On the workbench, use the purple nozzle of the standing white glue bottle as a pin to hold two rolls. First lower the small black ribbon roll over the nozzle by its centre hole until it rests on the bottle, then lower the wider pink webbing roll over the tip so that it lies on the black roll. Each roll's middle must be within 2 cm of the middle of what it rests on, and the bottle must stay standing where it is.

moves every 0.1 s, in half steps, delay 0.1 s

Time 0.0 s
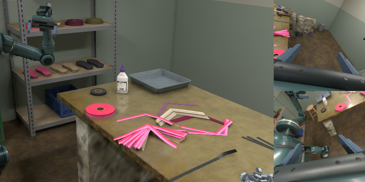C521 R302578578553555565561529426110e223603539 L386580649515536408403486479110e368631725

hold
L508512507502496500500
L523532519504488502500
L540556532506480504500
L551572543510474503500
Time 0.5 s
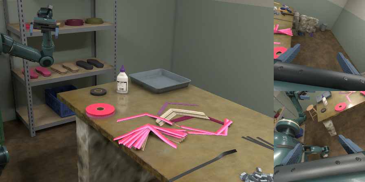C521 R302578578553555565561529426110e223603539 L391587653522538410406485471110e365637724

L557580549512470503500
L559584550512470503500
L561586552510470505500
L561586552510468505500
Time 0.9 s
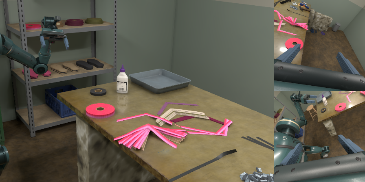C521 R302578578553555565561529426110e223603539 L404605664539546421415486449110e355648724

L559584552512468503500
L559584554512470503500
L559584554512470505500
L557586553512468505500
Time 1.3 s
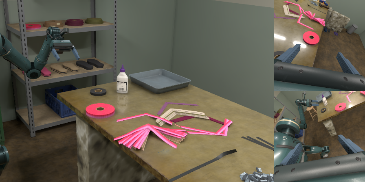C521 R302578578553555565561529426110e223603539 L417624676554554436429489430110e345655725

L557586553512468503500
L557584555510468503500
L557582555510468503500
L557582555512470503500
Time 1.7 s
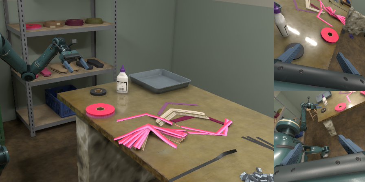C521 R302578578553555565561529426110e223603539 L429642687566560455448493415110e338658725

L551576549510472505500
L545568543508474504500
L536554536508478502500
L528542528506484502500
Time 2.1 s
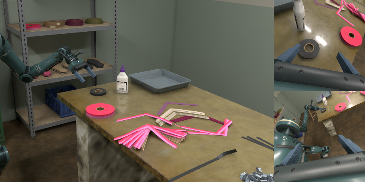C521 R302578578553555565561529426110e223603539 L439657697571565473465499406110e336660723

L517526517502490502500
hold
L502500500
hold
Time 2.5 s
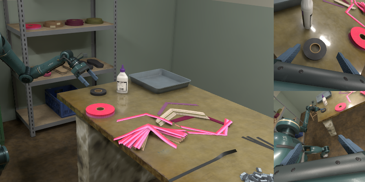C521 R302578578553555565561529426110e223603539 L442660700572566477469500405110e337660723

hold
L500500500
L504502500
L516510501
L530522500
L540534502
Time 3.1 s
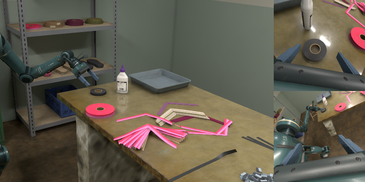C521 R302578578553555565561529426110e223603539 L444662700572566477469500405110e339660722

L540542502
L526544500
L510540501
L502530500
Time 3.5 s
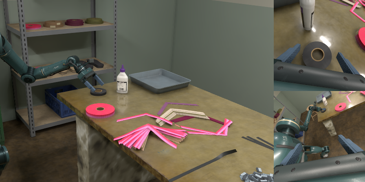C521 R302578578553555565561529426110e223603539 L451671700571566477469500405110e341660720

L500520500
hold
L500502500
L500500500500500500470
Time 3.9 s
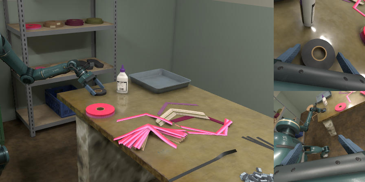C521 R302578578553555565561529426110e223603539 L451674700572566477469500405110e340660720

hold
hold
hold
hold
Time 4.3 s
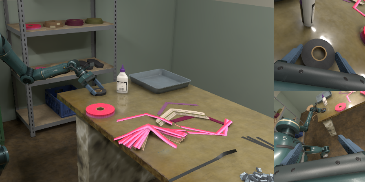C521 R302578578553555565561529426110e223603539 L451675700572566477469500405095e340660720

hold
L500478500
L502454500
L508428504502498500500e528482506
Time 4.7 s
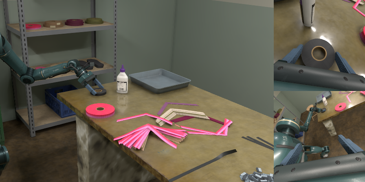C521 R302578578553555565561529426110e223603539 L451671700572566477469500405094e341659721

L516410505e542472505
L524398507500498500500
L531394508500496500500
L539398510500494500500
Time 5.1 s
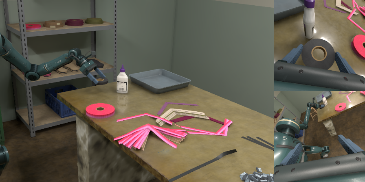C521 R302578578553555565561529426110e223603539 L455652701572566478471500404094e352651723

L547400511500494500500
L561414514500496500500
L575430517500496498500
L579454519500496498500
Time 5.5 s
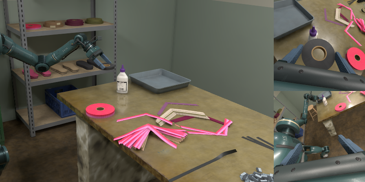C521 R302578578553555565561529426110e223603539 L467632704572566481475500403094e366635724

L573474516
L559490512
L543500511500498500500
L524502507
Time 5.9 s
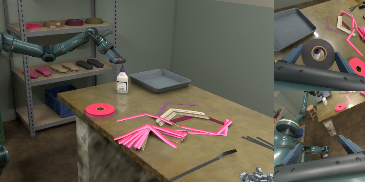C521 R302578578553555565561529426110e223603539 L481626707573566482476500403094e374622723

L508502502
hold
L500502500
L502502500
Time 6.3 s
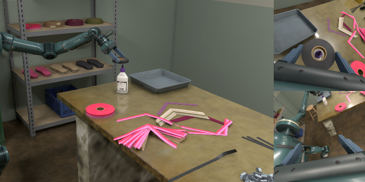C521 R302578578553555565561529426110e223603539 L483627708573566482477500403094e374621723

L508512494
L513524487
L515538487
L511548491
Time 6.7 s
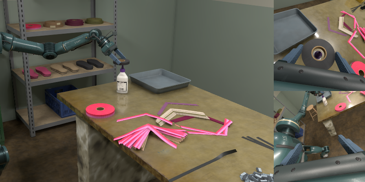C521 R302578578553555565561529426110e223603539 L485630706573566483477500403094e375622722

L506550496
L502546498e493528490
L500536500
L498530500
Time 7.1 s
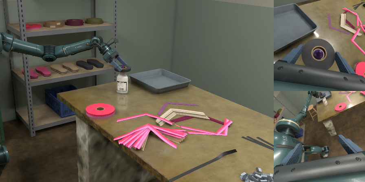C521 R302578578553555565561529426110e223603539 L486641705573566482477500403094e374627720

L498520500
L500514500
hold
hold
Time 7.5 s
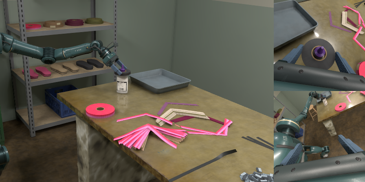C521 R302578578553555565561529426110e223603539 L486645705573566483477500403093e373628720

hold
L500500500500500500516
hold
hold
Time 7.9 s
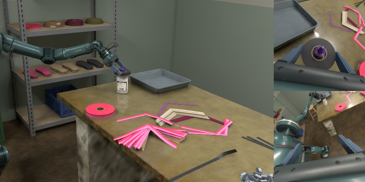C521 R302578578553555565561529426110e223603539 L486645705573566483477500403104e373628720

hold
hold
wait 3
L482486503
L462468508
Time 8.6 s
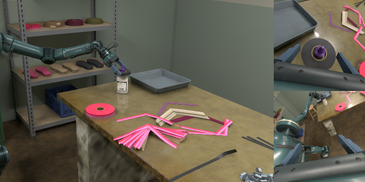C521 R303578578553555565561529426110e223603539 L485644706573566482477500403109e372629721

L446456509
L440454502500502500500
L443466483500506500500
L449484459500510500466
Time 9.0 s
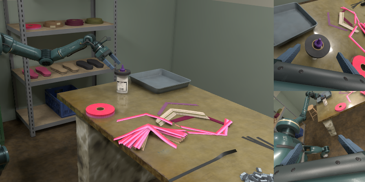C521 R302578578553555565561529426110e223603539 L473635705573566481475500403109e366634725

L460506432500514500500
L469524412500518500500
L474532401498518500500e493526482
L476532401498518498500e495526478
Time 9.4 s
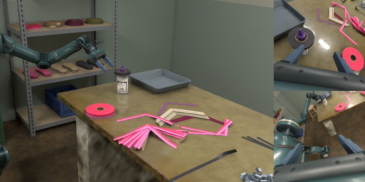C521 R302578578553555565561529426110e223603539 L465638688571565473464500407078e364639724

L476534401498520498500
L476534401498520500500
L476534403500518500500
L476534403500518498500
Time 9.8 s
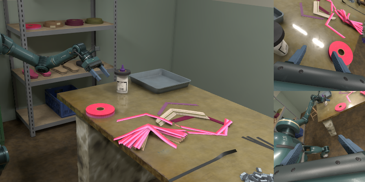C521 R302578578553555565561529426110e223603539 L460646666567565463451500413075e364642719

L474534401498518498500
L474534403498518498500
L476532405498520498500
L476530407498518500500
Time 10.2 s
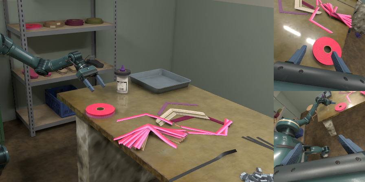C521 R302578578553555565561529426110e223603539 L455653645562563453440500420075e365645713

L479528417500516500500e506516460
L482524431500514498500
L485520445498512498500
L489514459498508500500
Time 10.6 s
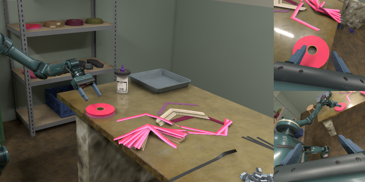C521 R302578578553555565561529426110e223603539 L451659630557563447432500427075e366648706

L495506478
L498502494
hold
hold
L509516491
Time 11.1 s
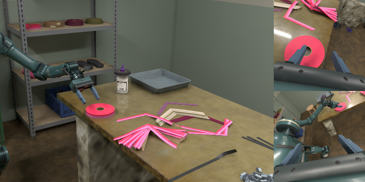C521 R302578578553555565561529426110e223603539 L450660627556563446431500428075e366649704

L519534483
L517546483
L509548489
L504540496
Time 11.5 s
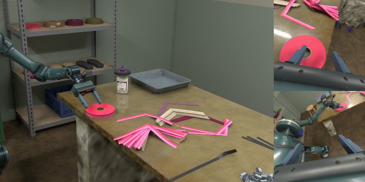C521 R302578578553555565561529426110e223603539 L453667624556563446431500428075e366650700

L500528500
hold
L500504500
hold
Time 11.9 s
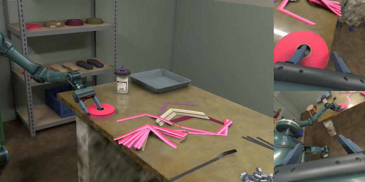C521 R302578578553555565561529426110e223603539 L453672624556563446431500428075e365651700

L500500500500500500467
hold
hold
hold
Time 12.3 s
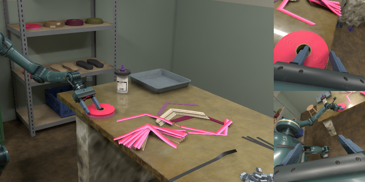C521 R302578578553555565561529426110e223603539 L453672624556563446431500428057e365651700

hold
hold
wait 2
L500480502
L502458506502498500500
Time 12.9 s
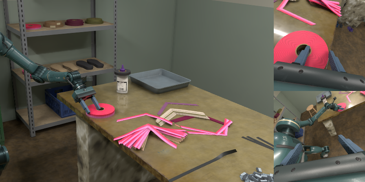C521 R302578578553555565561529426110e223603539 L453671624556563446431500428056e365651700

L509432517500492500500
L516420529500488500500
L525412547500480498500e519476509
L530414560500474498500e517476509
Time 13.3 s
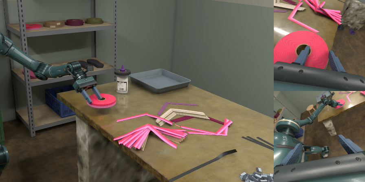C521 R302578578553555565561529426110e223603539 L457655630561563452438500422056e369646702

L532420568500470500500e519472511
L534424572502470500500e521468511
L535426574502470500500
L534430570500470500500
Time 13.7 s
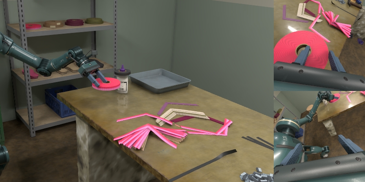C521 R302578578553555565561529426110e223603539 L464638646570563467457500410056e373639705

L530438562500472500500
L523450553500476500500e517464513
L519460541500482500500e513462521
L514470529502488498500e511470515
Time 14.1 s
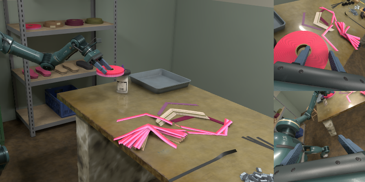C521 R302578578553555565561529426110e223603539 L469626657575563479474499403056e377631707

L507484516502494498500e504486506
Le502496502
hold
hold
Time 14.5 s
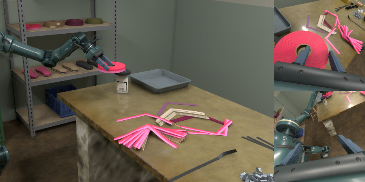C521 R302578578553555565561529426110e223603539 L470625659576563482477500403056e378630708

L507498522500500500500
L515498545
L522498563
L524498573
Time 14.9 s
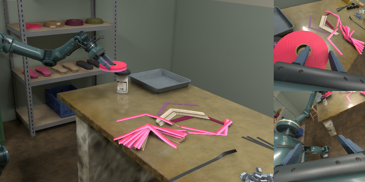C521 R302578578553555565561529426110e223603539 L473624668576563481476500403056e377629712

L527498581
L529498580
L527498575
L522500565
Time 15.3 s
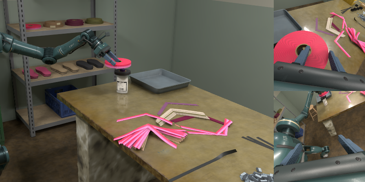C521 R302578578553555565561529426110e223603539 L479624684576563481476500403056e376627717

L517510553e498502502
L515520541
L507530524
L503536512
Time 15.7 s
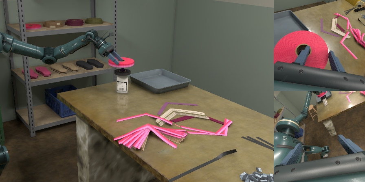C521 R302578578553555565561529426110e223603539 L482628693575563482476500403056e375628717

L500530504
L498522500
L498510500
hold
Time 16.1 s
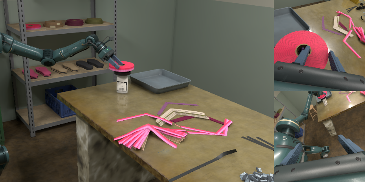C521 R302578578553555565561529426110e223603539 L482633694576563482477500403056e373631717

hold
L506500502
L512500503
L508502504
L502504502
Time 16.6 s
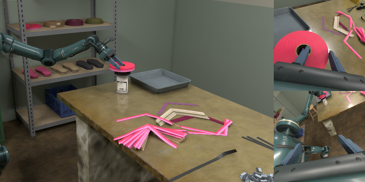C521 R302578578553555565561529426110e223603539 L483634695575563482476500403056e374630717

L500510500
L500514500
L500516500
L500514498
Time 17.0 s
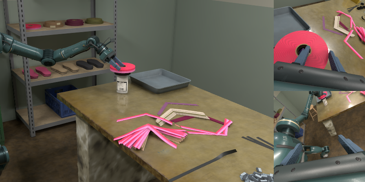C521 R302578578553555565561529426110e223603539 L483636695576563482476500403056e373631717

L500512498
L498510498
hold
L500506500
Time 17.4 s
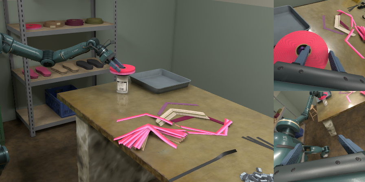C521 R302578578553555565561529426110e223603539 L483638694576562482476501403056e373632717

hold
hold
L500506498
L500506496498500502510
L500506496498500502506
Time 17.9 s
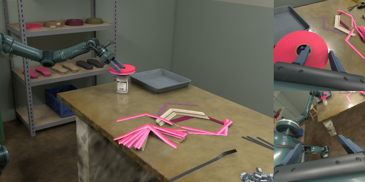C521 R302578578553555565561529426110e223603539 L483638694576562482476501403056e373632717

hold
L500506500
L500504500
L500496500
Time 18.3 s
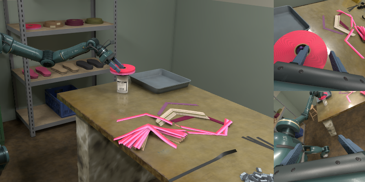C521 R302578578553555565561529426110e223603539 L483638694576562482476500403062e373632717

L498484498
L494462500
L486448505
L465446516500500498500e491504513
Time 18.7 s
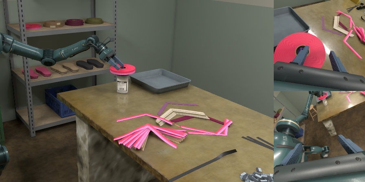C521 R302578578553555565561529426110e223603539 L482631694576563482476500403062e374629718

L444454527500500498540e477526515
L432462536500500498540e471534516
L432466538500500498540
L438472534500500498534
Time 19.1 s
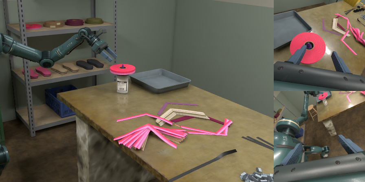C521 R302578578553555565561529426110e223603539 L468622701577561481476500403085e368635721

L446478529
L457484523
L467488518500500500500
L483492511
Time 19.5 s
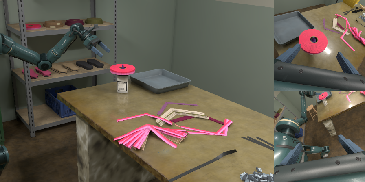C521 R302578578553555565561529426110e223603539 L459617706577560481476500403110e364639723

L494498502
hold
hold
hold
